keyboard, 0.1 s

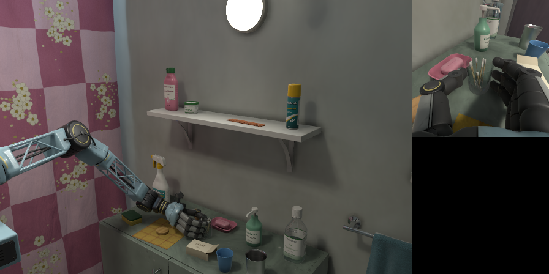R -16 752 1365, 92 29 -27, -29 1 -96, 53, tips 0 -41 177, 30 34 179, 0 35 179, -30 34 179. Camera 805, 0 25 97, 100 1 0

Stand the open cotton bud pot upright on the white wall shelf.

> r1 x16 thumb 0 2 0 index 0 -1 0 middle 0 -1 0 ring 0 -1 0
